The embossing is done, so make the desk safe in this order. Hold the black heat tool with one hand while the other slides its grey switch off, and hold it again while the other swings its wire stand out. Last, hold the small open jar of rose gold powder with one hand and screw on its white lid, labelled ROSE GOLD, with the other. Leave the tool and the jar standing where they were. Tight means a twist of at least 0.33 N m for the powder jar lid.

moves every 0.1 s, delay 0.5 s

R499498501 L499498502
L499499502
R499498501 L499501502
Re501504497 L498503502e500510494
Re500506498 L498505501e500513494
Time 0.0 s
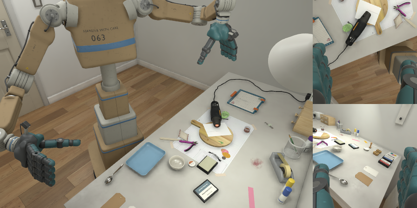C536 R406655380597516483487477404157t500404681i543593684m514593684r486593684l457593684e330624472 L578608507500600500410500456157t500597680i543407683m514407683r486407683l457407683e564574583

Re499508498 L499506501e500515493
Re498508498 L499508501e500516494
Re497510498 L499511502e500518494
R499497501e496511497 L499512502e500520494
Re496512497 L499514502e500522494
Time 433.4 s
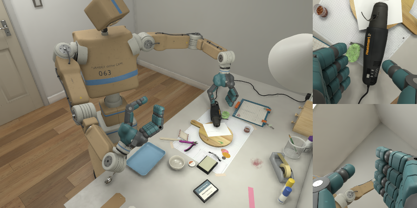C536 R491622416554435554581557488044t500464680i543533684m514533684r486533684l457533684e407656448 L600681510504598483400505505074t500552680i543452684m514452684r486452684l457452684e562617598

L532501508499483496500
L533501507498482496500
R498498501 L533501507498482495500
L533500507498482495500
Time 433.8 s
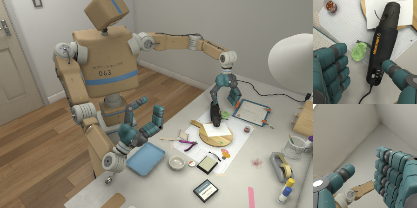C536 R491622416554436554581557488044t500464680i543533684m514533684r486533684l457533684e407656448 L606681511508598483400507494074t500552680i543452684m514452684r486452684l457452684e562619597

L533500507499482495500
L533500506499482495500
L533501506498482495500
L532502506498483496500
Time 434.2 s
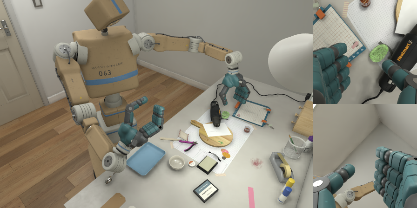C536 R491622416554436554581557488044t500464680i543533684m514533684r486533684l457533684e407656448 L621683513517597483406511468074t500552680i543452684m514452684r486452684l457452684e563622594

L531504506498485496500
L527509505499489496500
L522515506500493497500
L517518505500496498500
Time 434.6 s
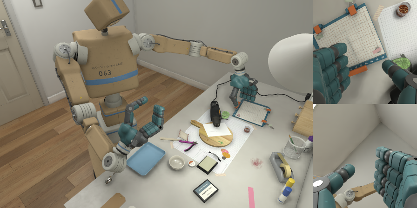C536 R491622415554435554581557488044t500464680i543533684m514533684r486533684l457533684e407656448 L637684516526596487418515444074t500552680i543452684m514452684r486452684l457452684e563628588

L513520505
L508517503500500498500
L504512502
L501508502
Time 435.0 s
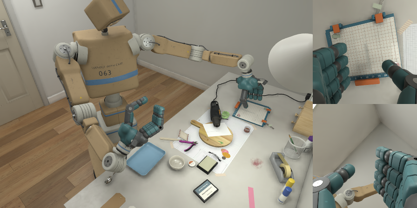C536 R491622415554435554581557488044t500464680i543533684m514533684r486533684l457533684e407656448 L650688518531595491432516429074t500552680i543452684m514452684r486452684l457452684e564632579

L499505502
L498504502
L498505502
hold
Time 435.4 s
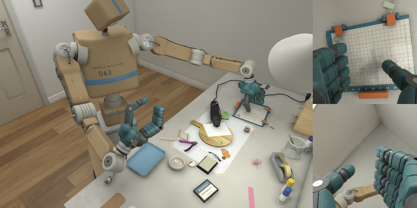C536 R491622415554436554581557488044t500464680i543533684m514533684r486533684l457533684e407656448 L655697520532594492433516427074t500552680i543452684m514452684r486452684l457452684e564636572

L499505502
hold
hold
L498504502
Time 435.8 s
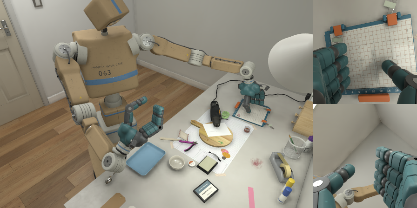C536 R490622415554435554581557488044t500464680i543533684m514533684r486533684l457533684e407656448 L656698520533594491433516427074t500551680i543452684m514452684r486452684l457452684e563637571

L498503502
L498502505
L499501510502501498500
L499501518
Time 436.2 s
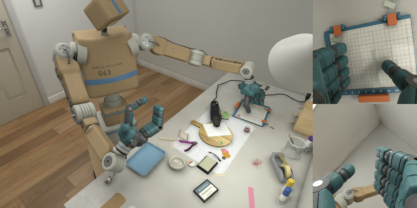C536 R491622415554435554581557488044t500464680i543533684m514533684r486533684l457533684e408656448 L656699520532594490433515428074t500551680i543452684m514452684r486452684l457452684e563637570

L499501523502502499500
L499502526
L499502526501503499500t500499501
L500502527501503499500
L500502527502503499500
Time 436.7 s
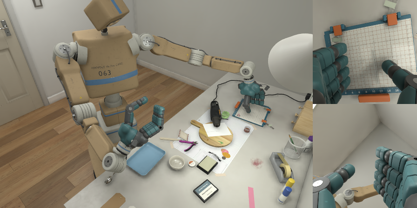C536 R491622415554435554581557488044t500464680i543533684m514533684r486533684l457533684e408656448 L656699520532594490433516428074t500552680i543452684m514452684r486452684l457452684e563637572

L500502527
L499502526502502500500
L499502527502503500500
L499502527502503499500
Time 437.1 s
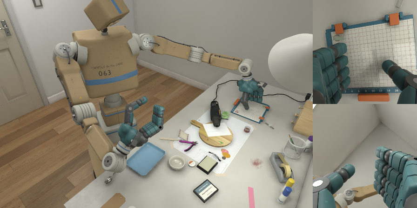C536 R491622415554436554581557488044t500464680i543533684m514533684r486533684l457533684e408656448 L657698530532594489431516430074t500552680i543452684m514452684r486452684l457452684e563635580

L499502526502503499500
L499502523t500498500
L499502518
L499502513502501499500
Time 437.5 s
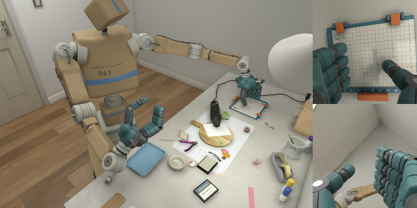C536 R491622415554435554581557488044t500464680i543533684m514533684r486533684l457533684e408656448 L658698539532594488428515432074t500552681i543452684m514452684r486452684l457452684e563631587

Lt500498500
hold
hold
L497498503t500495500i500505500m500505500r500505500l500505500
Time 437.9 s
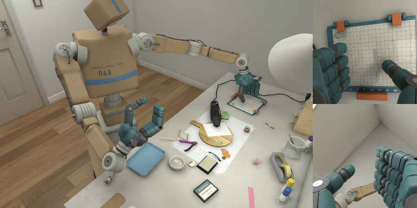C536 R491622416554435554581557488044t500464680i543533684m514533684r486533684l457533684e408656448 L658698549531594487426515435074t500552681i543452684m514452684r486452684l457452684e562628593

L497494503
L496487497501501499500t500495500i500505500m500505500r500505500l500505500
L493481489501502499500t500495500i500506500m500506500r500506500l500506500
L490480478501503500500t500495500
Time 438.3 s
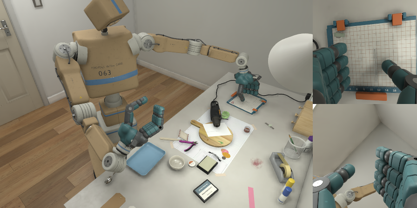C536 R491622415554435554581557488044t500464680i543533684m514533684r486533684l457533684e408656448 L659698552531594487426515435074t500551680i543452684m514452684r486452684l457452684e562627594

L487484468501504501500t500496499i500502499m500502499r500502499l500502499
L485490459501505502500t500488498i500505499m500505499r500505499l500505499
L484494455501505502500t500498500i500501500m500501500r500501500l500501500
L483495452501505502500
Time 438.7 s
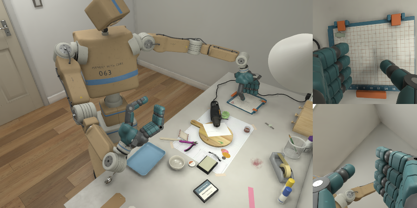C536 R491622416554436554581557488044t500464680i543533684m514533684r486533684l457533684e408656448 L658696551531594488425516436065t500547681i543457684m514457684r486457684l457457684e562626595

L483494452502505502500
L482493452502505502500i500499500m500499500r500499500l500499500
L482494452501505502500
L483495452501505501500
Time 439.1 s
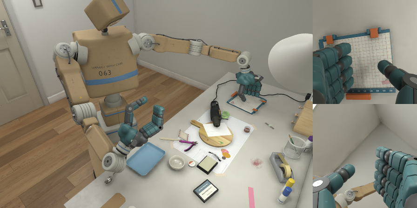C536 R491622415554435554581557488044t500464680i543533684m514533684r486533684l457533684e407656448 L653691535528595488421516441053t500541680i543462683m514462683r486462683l457462683e563626590

L484495452501505502500
L483494451501505502500
L483495452501506502500
L484497455501505501500
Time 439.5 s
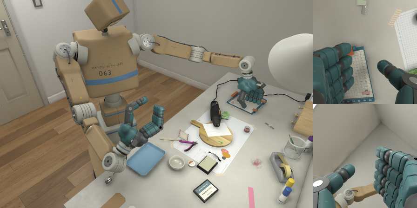C536 R491622415554435554581557488044t500464680i543533684m514533684r486533684l457533684e407656448 L646689514524596488416515448055t500542680i543461684m514461684r486461684l457461684e564633576

L485499458501504501500
L487503465501503501500
L489505473
L493505484
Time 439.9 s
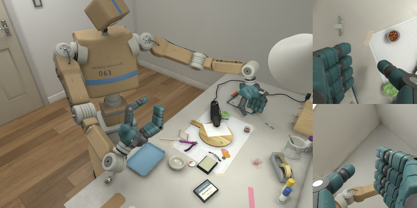C536 R491622415554435554581557488044t500464680i543533684m514533684r486533684l457533684e407656448 L639688492520597489412513455055t500542680i543461684m514461684r486461684l457461684e563637557

L496503493
L497501499
hold
hold
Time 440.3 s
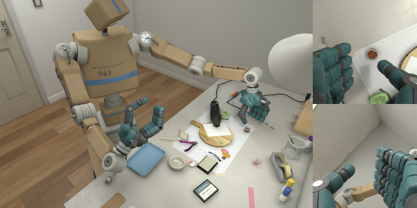C536 R491622415554435554581557488044t500464680i543533684m514533684r486533684l457533684e407656448 L634690475517598490409512460055t500542680i543461684m514461684r486461684l457461684e560635538

L497497501
L497498501
L497501502
L497504503
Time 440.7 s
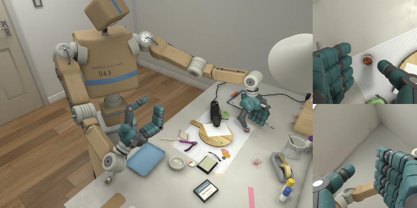C536 R491622415554436554581557488044t500464680i543533684m514533684r486533684l457533684e407656448 L633692471517598490409512460055t500542680i543461684m514461684r486461684l457461684e558635533

L496510503
L495513503
L495514503
L497511503
L497507502
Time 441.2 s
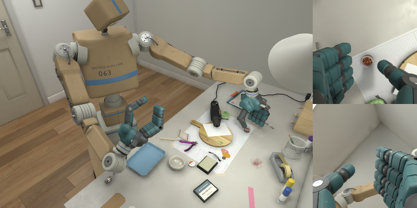C536 R491622415554435554581557488044t500464680i543533684m514533684r486533684l457533684e407656448 L633693471518598489409512460055t500542680i543461684m514461684r486461684l457461684e558635533

L497503502
L497500502
hold
hold
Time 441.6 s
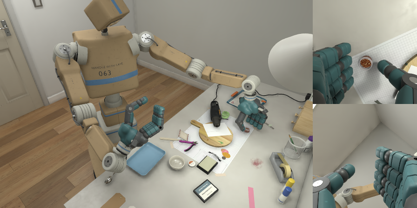C536 R491622415554436554581557488044t500464680i543533684m514533684r486533684l457533684e407656448 L632699472517598489409512460055t500542680i543461684m514461684r486461684l457461684e557638534

L498499502
hold
L497500502
L497499502
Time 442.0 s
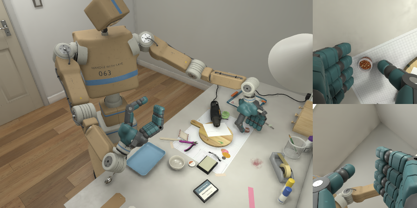C536 R491622415554435554581557488044t500464680i543533684m514533684r486533684l457533684e407656448 L632701472518598489409512460055t500542680i543461684m514461684r486461684l457461684e557639534

hold
hold
hold
hold
L497497502
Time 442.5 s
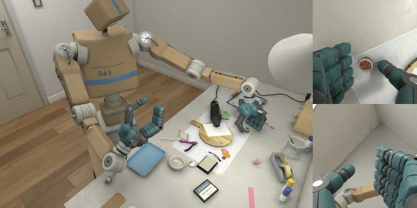C536 R491622415554435554581557488044t500464680i543533684m514533684r486533684l457533684e407656448 L632702472517598489409512460055t500542680i543461684m514461684r486461684l457461684e557639534

L496497502
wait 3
L498498501t500495500i500505500m500505500r500505500l500505500
L498500502
Lt500495500i500505500m500505500r500505500l500505500
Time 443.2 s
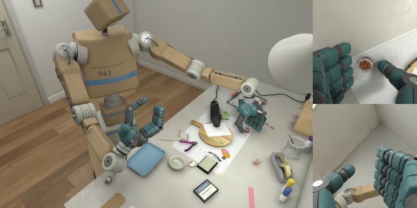C536 R491622415554435554581557488044t500464680i543533684m514533684r486533684l457533684e407656448 L632702472518598489409512460055t500542680i543461684m514461684r486461684l457461684e556640534

Lt500495500i500505500m500505500r500505500l500505500
Lt500495500i500505500m500505500r500505500l500505500
Lt500495500i500505500m500505500r500505500l500505500
Lt500495500i500505500m500505500r500505500l500505500
Lt500495500i500505500m500505500r500505500l500505500
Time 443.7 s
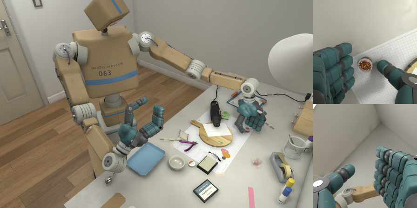C536 R491622415554435554581557488044t500464680i543533684m514533684r486533684l457533684e407656448 L632703472517598489409512460050t500540680i543464684m514464684r486464684l457464684e556640534

Lt500495500i500505500m500505500r500505500l500505500
Lt500495500i500505500m500505500r500505500l500505500
Lt500495500i500505500m500505500r500505500l500505500
Lt500495500i500505500m500505500r500505500l500505500
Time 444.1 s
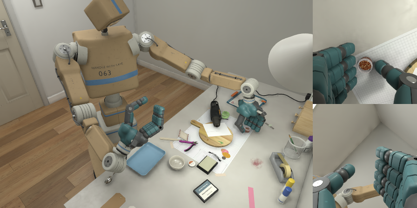C536 R491622415554435554581557488044t500464680i543533684m514533684r486533684l457533684e407656448 L632703472517598489409512460039t500535680i543470684m514470684r486470684l457470684e556640534

Lt500501500i500505500m500500499r500505500l500505500
Lt500501500i500506500m500499500r500506500l500506500
hold
Li500506500r500506500l500506500
